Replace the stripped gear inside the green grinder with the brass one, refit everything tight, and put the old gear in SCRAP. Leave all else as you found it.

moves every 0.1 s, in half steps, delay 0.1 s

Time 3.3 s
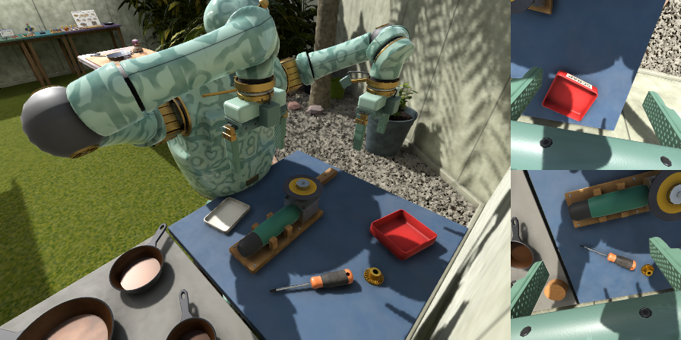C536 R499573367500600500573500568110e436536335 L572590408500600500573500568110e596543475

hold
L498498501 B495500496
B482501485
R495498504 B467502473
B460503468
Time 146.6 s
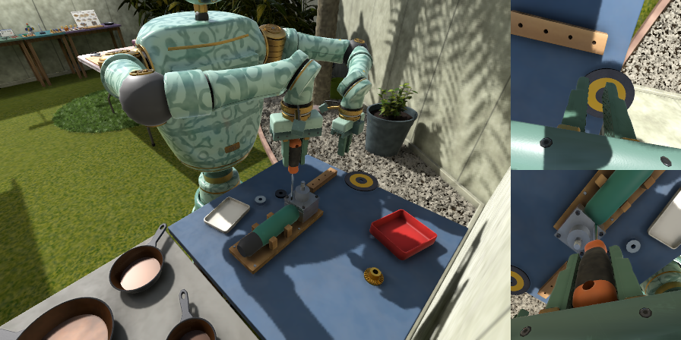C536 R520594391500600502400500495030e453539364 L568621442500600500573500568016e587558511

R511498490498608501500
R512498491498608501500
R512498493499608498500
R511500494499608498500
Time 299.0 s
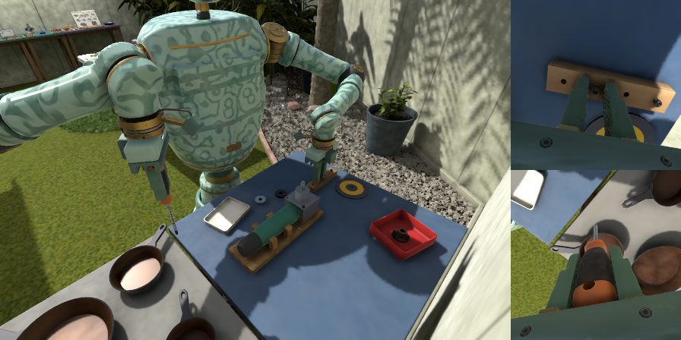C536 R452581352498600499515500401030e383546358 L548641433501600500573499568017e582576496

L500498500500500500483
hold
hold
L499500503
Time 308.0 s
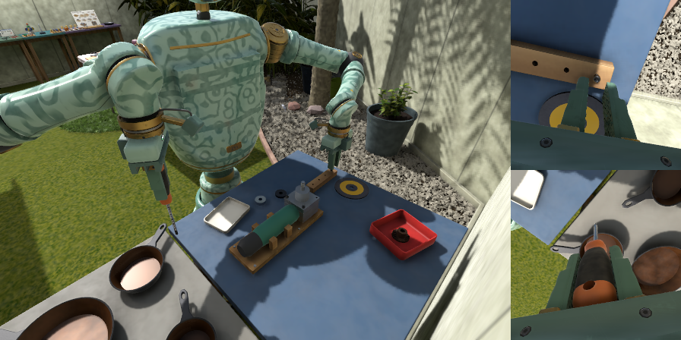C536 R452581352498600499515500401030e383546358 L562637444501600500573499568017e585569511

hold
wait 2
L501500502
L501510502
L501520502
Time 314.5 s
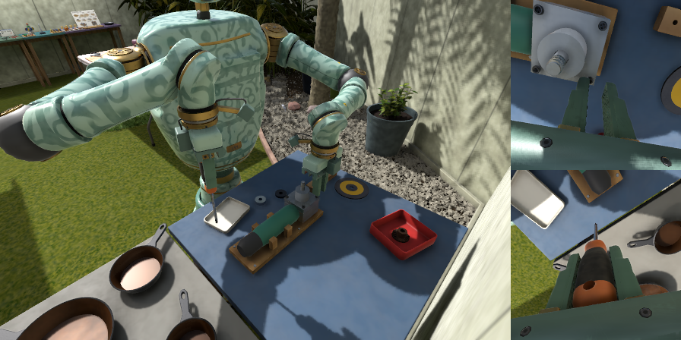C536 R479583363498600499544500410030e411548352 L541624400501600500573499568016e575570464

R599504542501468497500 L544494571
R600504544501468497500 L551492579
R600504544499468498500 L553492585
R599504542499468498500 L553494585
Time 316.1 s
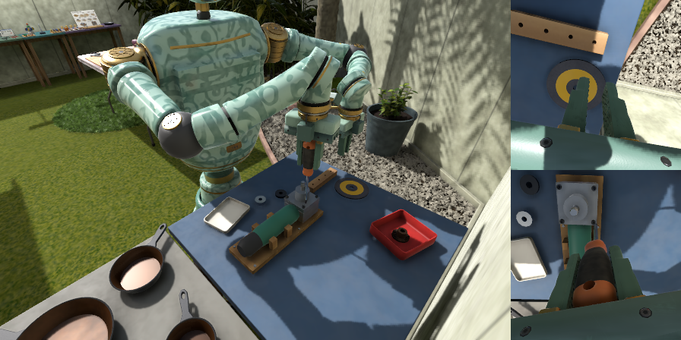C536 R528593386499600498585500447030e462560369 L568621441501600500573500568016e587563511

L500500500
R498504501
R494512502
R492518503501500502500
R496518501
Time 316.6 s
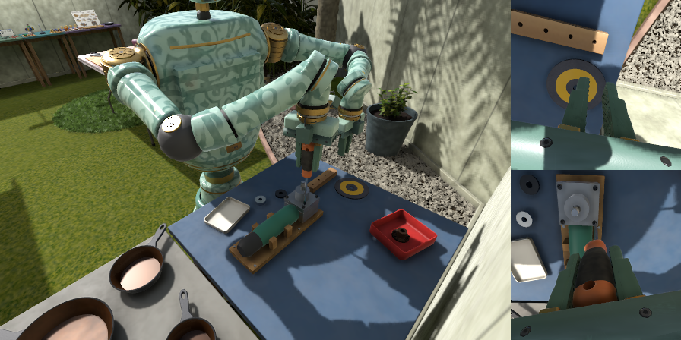C536 R528595386499600498585500447030e461562369 L568621441501600500573500568016e587563511

R500514500500512500500
R498508501500536500500
R498506501500566500500
R500506500500590500500
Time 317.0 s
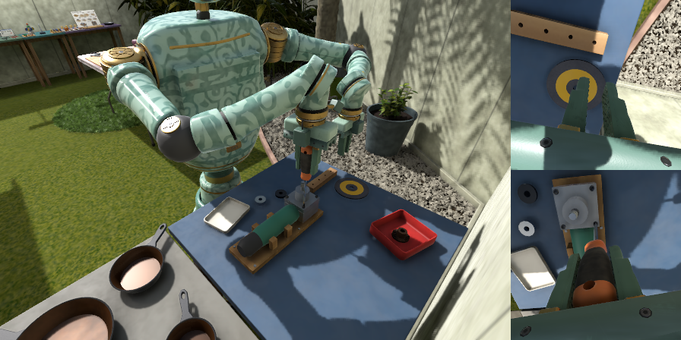C536 R527596386499600499567500426030e460561369 L567621441501600500573500568016e587563511

R500506500503604501500e497476491
R498506501500608500500
R499506503500610500500
R500508500500610500500
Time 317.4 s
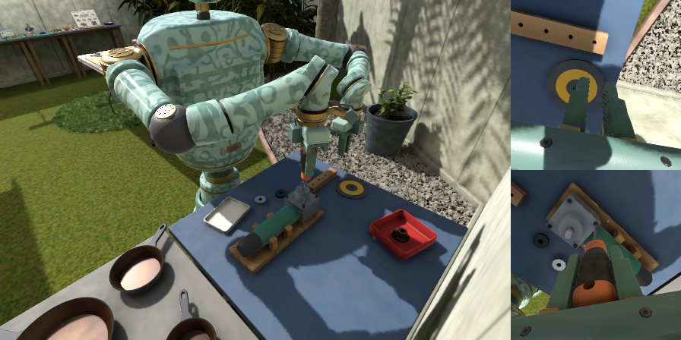C536 R527596386499600500504500400030e460556367 L567621441501600500573500568016e587563511

R501508502502610499500
R501508502502608499500
R501508502500608500500 L500500500
R501508502500610500500
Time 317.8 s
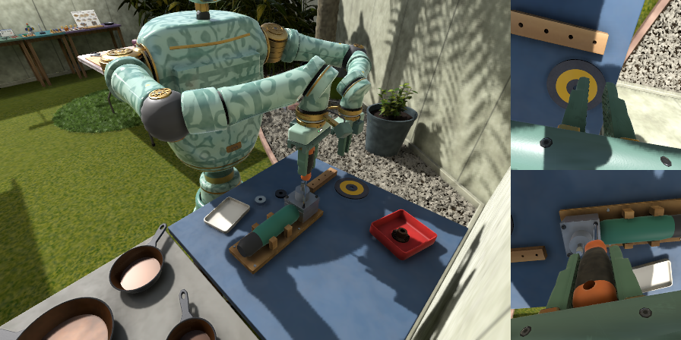C536 R528596386499600501429500430030e459548365 L567621441501600500573500568016e587563511

R501508502502608499500
R500508500502610499500
R501508502502608499500
R501508502500608500500
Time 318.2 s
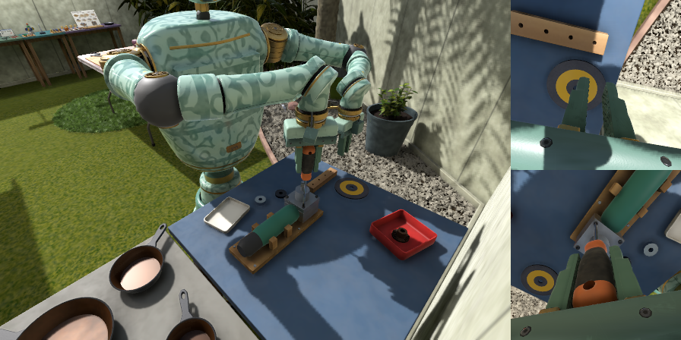C536 R528596386500600501401500515030e458539365 L567621441501600500573500568016e587563511

R501508502500608500500
R500508500502608499500
R500508500502610499500
R501508502500610500500
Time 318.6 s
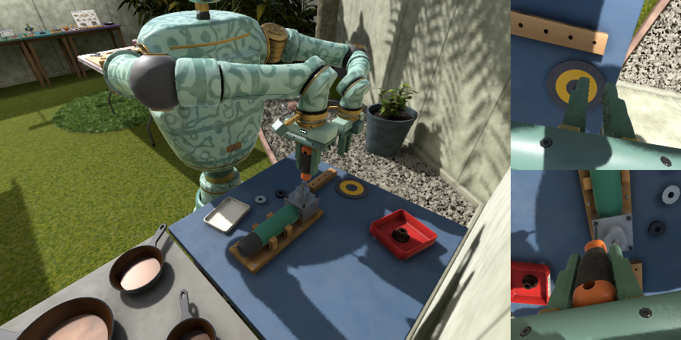C536 R528596386501600501436500577030e458533366 L567621442501600500573500568016e587563511

R501508502500608500500
R501510502500610500500
R500510500500608500500
R500510500500608500500
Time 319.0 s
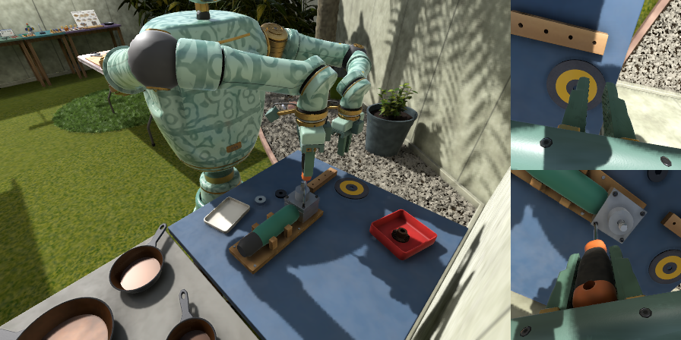C536 R528596386501600499513501599030e459525369 L567621442501600500573500568016e587563511

R500510500500610500500
R500510500500610500500
R500510500498598501500e507484514
R500510500500578500500e505494507
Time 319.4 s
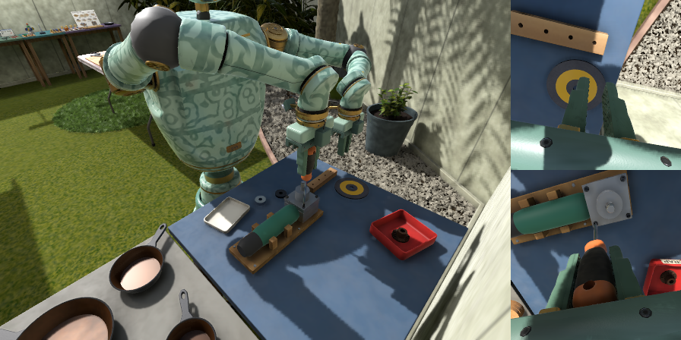C536 R528596386500600499581501559030e461518373 L567621442501600500573500568016e587563511

R500510500499550498500e502504499
R500510500499522498500e501506497
hold
R499510498500502500500
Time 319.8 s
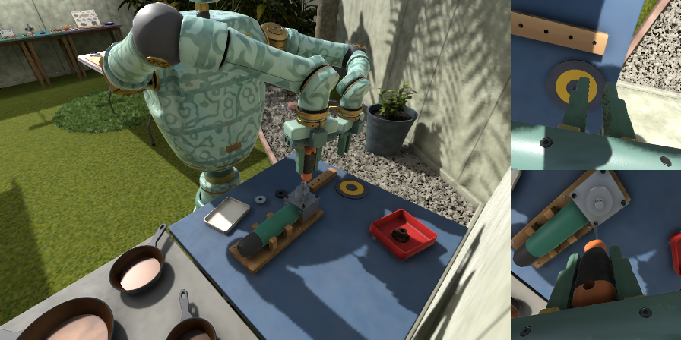C536 R528596386500600498595501532030e462517374 L567621441501600500573500568016e587563511

hold
hold
R499498498
R499490498502496499500
R500488500500474500500
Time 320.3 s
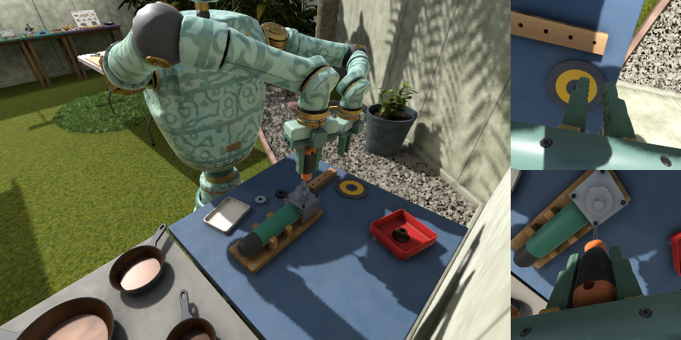C536 R528596386500600498595501531030e462517374 L567621441501600500573500568016e587563511

R498492501500446500500
R499496503500416500500
R500500500500396500500
R500500500502388499500
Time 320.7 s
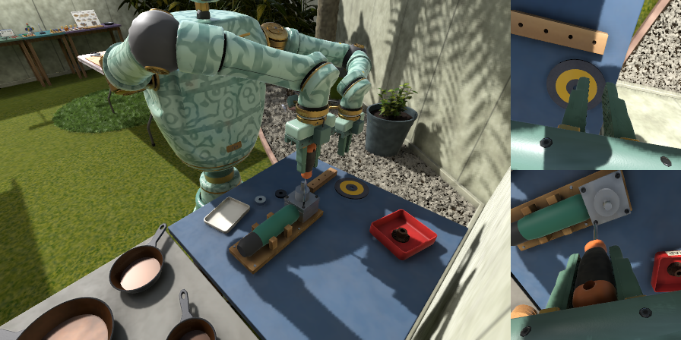C536 R528595386500600499575501566030e460520371 L567621441501600500573500568016e587563511

R500500500502384499500
R499500503500384500500
R499500503500384500500
R500498500500386500500
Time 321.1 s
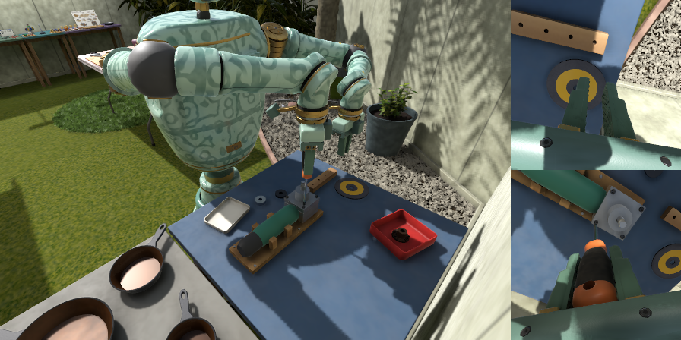C536 R528595386501600500497500600030e458530367 L567621441501600500573500568016e587563511

R500498500500386500500
R498500501500384500500
R498500501500386500500
R498500501500386500500
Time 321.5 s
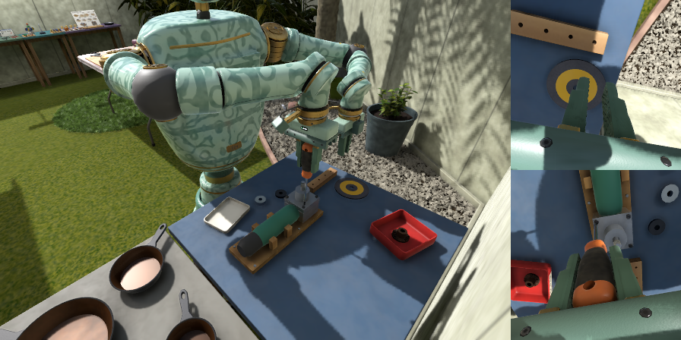C536 R528595386501600501415500552030e458541365 L568621441501600500573500568016e587563511

R499500503500384500500
R499498503500384500500
R498498501500384500500
R498500501500384500500
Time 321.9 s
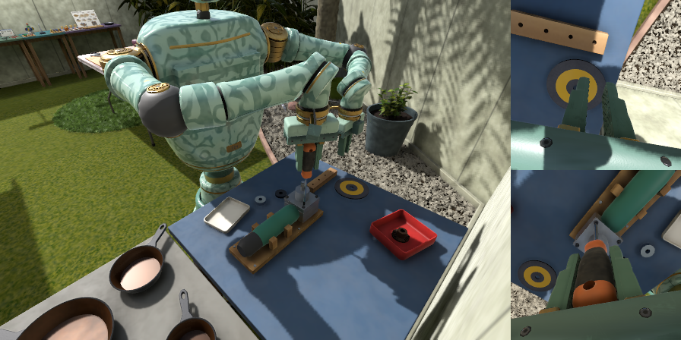C536 R528595386500600501402500478030e459547365 L568621441501600500573500568016e587563511

R498500501500384500500
R500500500500384500500
R500500500500384500500
R498498501500384500500
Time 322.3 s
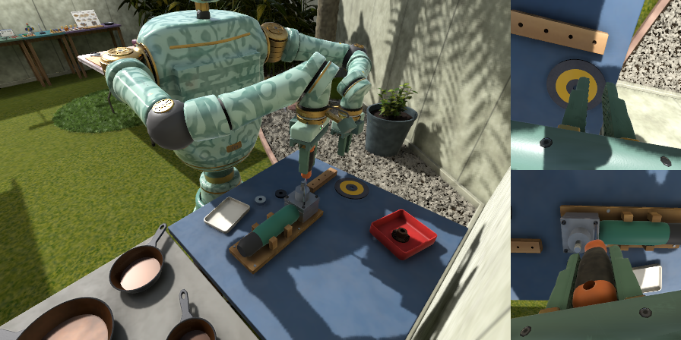C536 R528595386499600501456500410030e460554367 L567621441501600500573500568016e587563511

R498498501500390500500
R499500503500408500500
R499500503500430500500e504512505
R500500500500462500500
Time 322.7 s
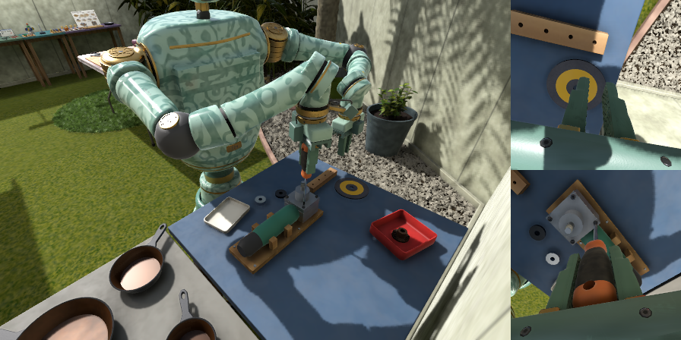C536 R527595386499600500535500406030e461561369 L567621441501600500573500568016e587563511

R499498498500488500500
R498498501
hold
hold
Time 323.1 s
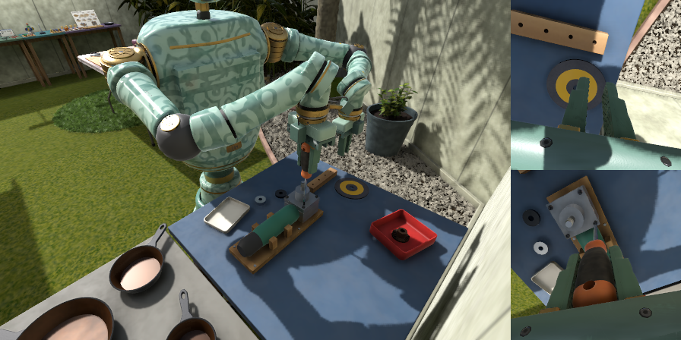C536 R527595386499600500551500414030e461561369 L567621441501600500573500568016e587563511

R498500501
R498504501
R498510501
R498514501500504500500
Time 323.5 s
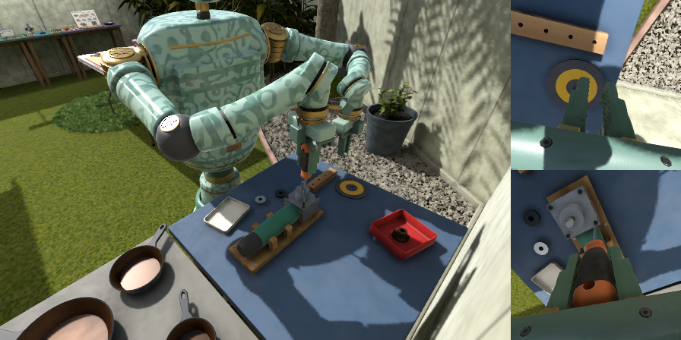C536 R527596386499600500550500414030e460562369 L568621441501600500573500568016e587563511

R500508500500526500500
R500506500500554500500
R501504502500584500500
R501504502500606500500
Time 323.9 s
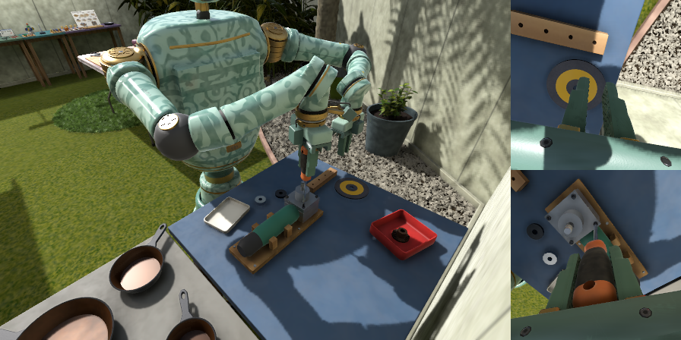C536 R527597386499600500523500403030e460561368 L567621441501600500573500568016e587563511

R501504502500616500500
R500504500500618500500
R500504500500616500500
R501504502500616500500
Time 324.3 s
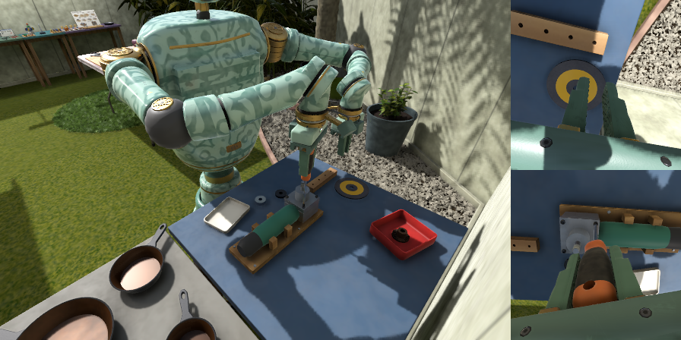C536 R527597386499600501441500419030e459552366 L567621441501600500573500568016e587563511

R501504502500618500500e496474495
R501504502500618500500
R500504500500616500500
R500506500500616500500
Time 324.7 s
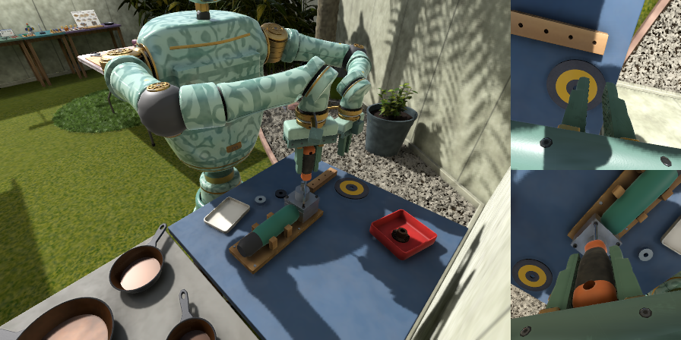C536 R528597386500600501400500495030e458545365 L567621441501600500573500568016e587563511

R500506500500616500500
R501506502500618500500
R501506502500618500500
R500506500500618500500
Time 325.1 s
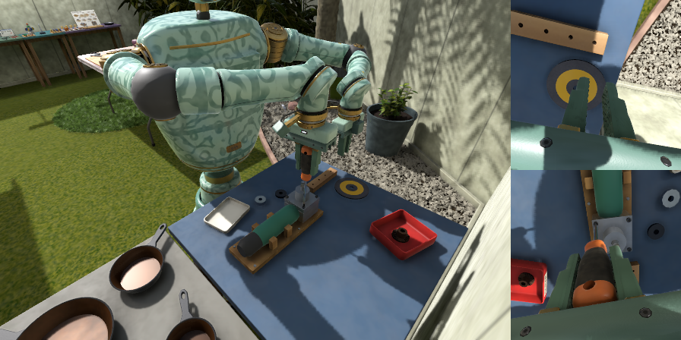C536 R528596386501600501433500574030e458537365 L567621441501600500573500568016e587563511

R500506500500618500500
R500506500498616501500
R500506500498616501500
R500506500498618501500
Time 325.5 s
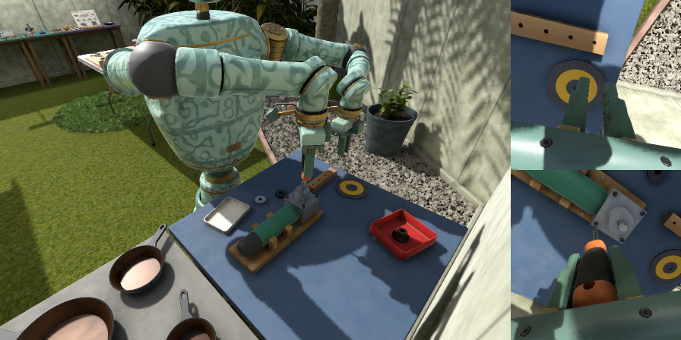C536 R528596386501600500515500599030e459529367 L567621441501600500573500568016e587563511

R500506500498616501500
R500506500498614501500
R498506501498596501500
R498504501497572499500e509474518
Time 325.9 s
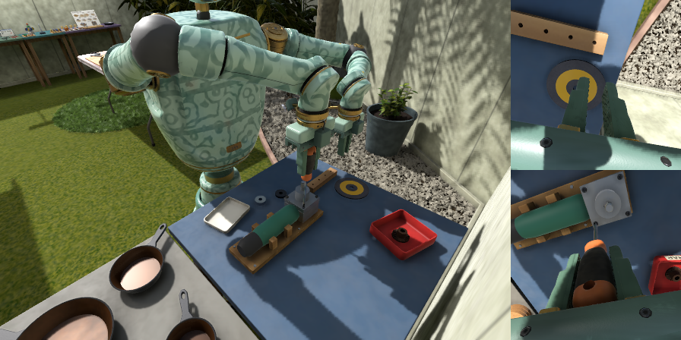C536 R528596386500600499584501554030e461521371 L567621442501600500573500568016e587563511

R497496499500540500500
R499488498500510500500
R500488500500476500500
R499494503500444500500
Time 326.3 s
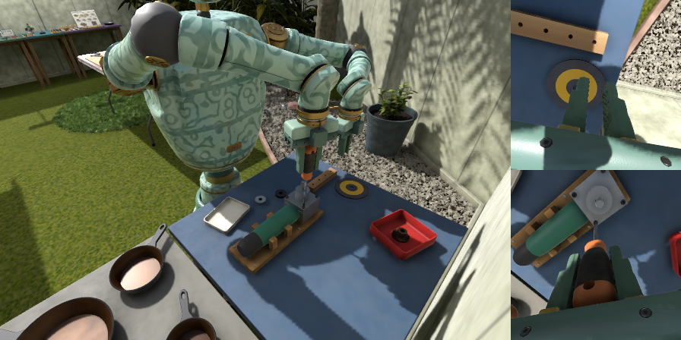C536 R528595386500600499594500535030e461517374 L568621441501600500573500568016e587563511

R498498501500416500500
R500500500500396500500
R501500502502386499500e493538481
R498500501502386499500
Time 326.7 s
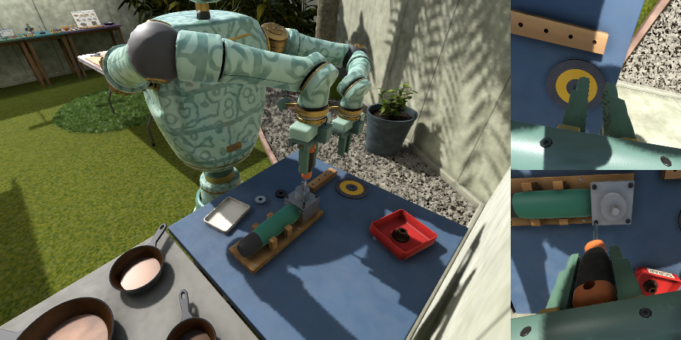C536 R528595386501600499550500586030e460522370 L568621441501600500573500568016e587563511

R499500503500384500500
R498498501500386500500
R498500501500386500500
R499500503500384500500
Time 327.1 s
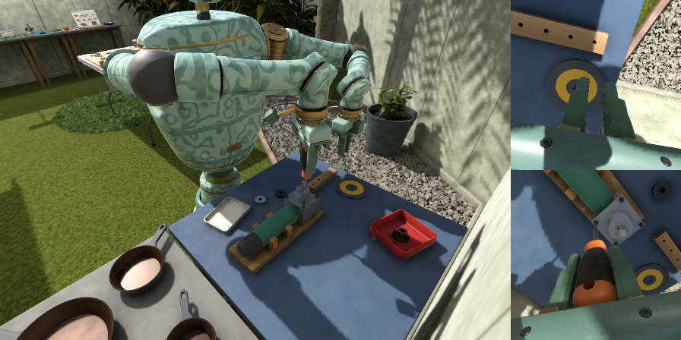C536 R528595386501600500466500594030e458531366 L568621441501600500573500568016e587563511

R501500502500384500500
R498500501500384500500
R498500501500384500500
R498498501500384500500
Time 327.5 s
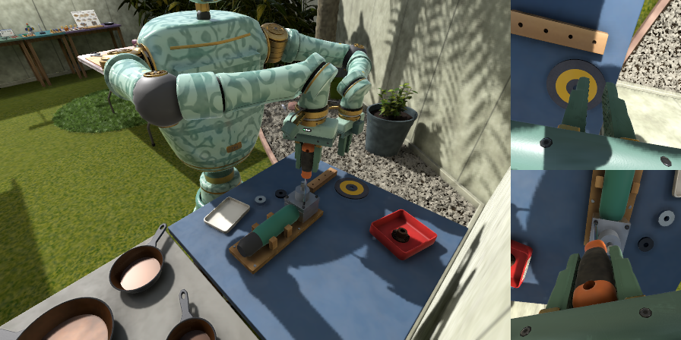C536 R528595386501600501406500533030e458540365 L568621441501600500573500568016e587563511

R499498503500382500500
R498500501500386500500
R498500501500386500500
R498500501500386500500
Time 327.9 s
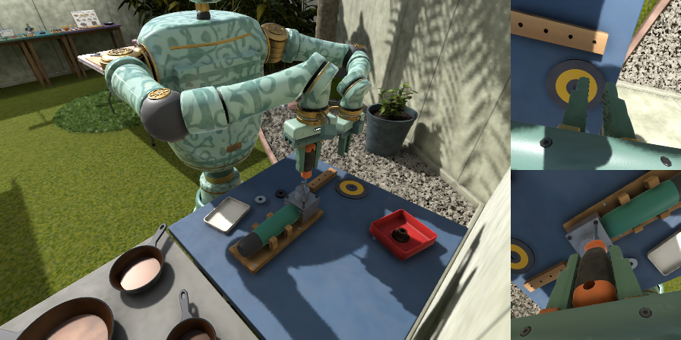C536 R527595386499600501415500447030e459548365 L568621441501600500573500568016e587563511

R500498500500384500500
R500498500500384500500
R498500501500384500500
R498500501500388500500
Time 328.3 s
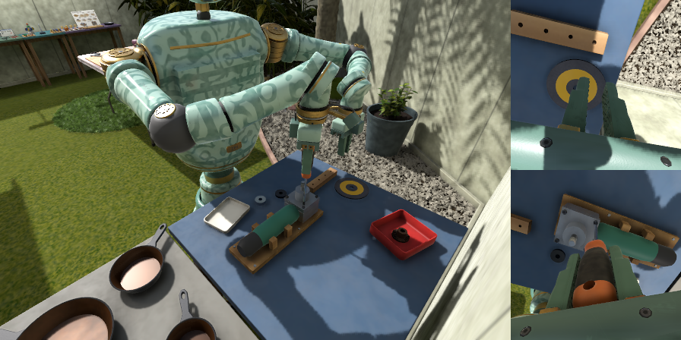C536 R527595386499600501487500401030e460555367 L568621441501600500573500568016e587563511

R498498501500406500500
R499500503500430500500
R501500502500462500500e501502502
hold
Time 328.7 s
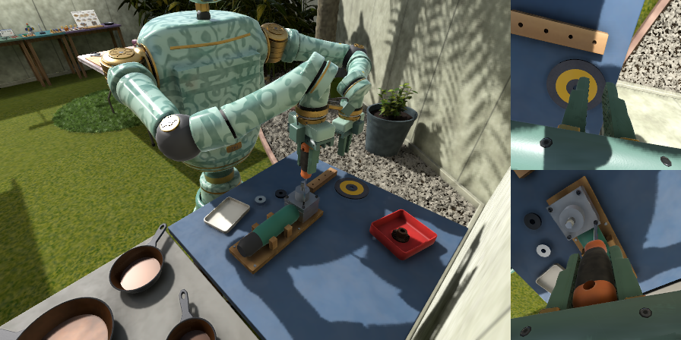C536 R527595386499600500549500413030e461561369 L568621441501600500573500568016e587563511

hold
hold
R498508501
R498516501500504500500
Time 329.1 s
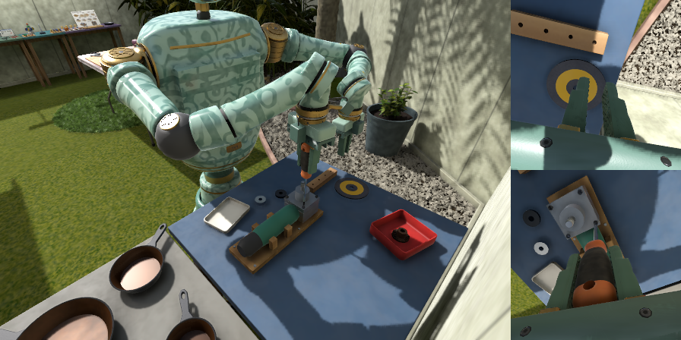C536 R527595386499600500550500413030e461560369 L567621441501600500573500568016e587563511

R498512501500526500500
R498504501500556500500
R501504502501584502500
R501504502501606502500
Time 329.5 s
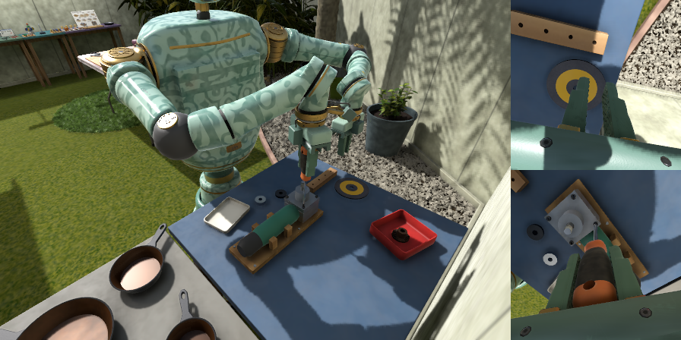C536 R527597386499600500522500402030e460560368 L567621441501600500573500568016e587563511

R499504503500614500500
R499504503500616500500
R500504500500616500500e498472494
R501504502500616500500
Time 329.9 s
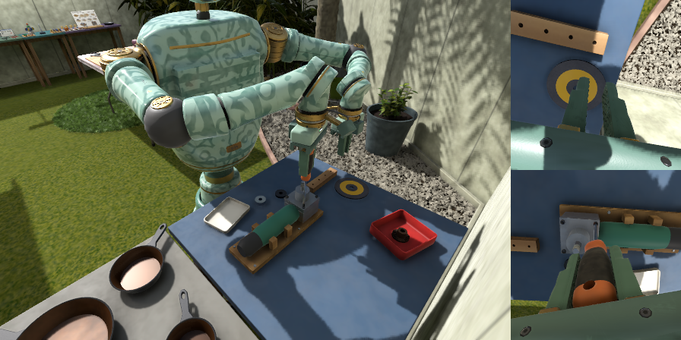C536 R527597386499600501441500419030e459552366 L567621441501600500573500568016e587563511

R501504502500618500500
R500504500500618500500
R500504500502618499500
R500506500500618500500
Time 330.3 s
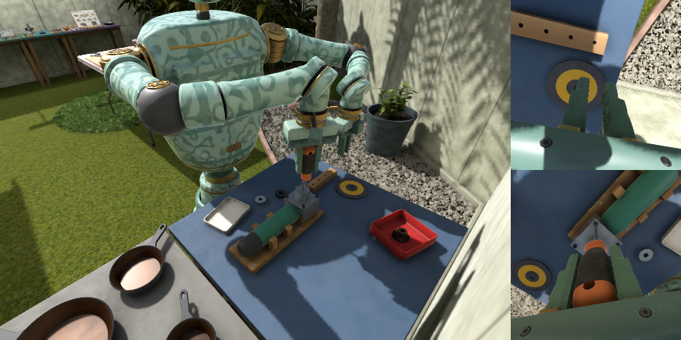C536 R528597386500600501400500495030e458544365 L567621441501600500573500568016e587563511

R501506502500618500500
R501506502500616500500
R502506499500616500500
R502506499500614500500
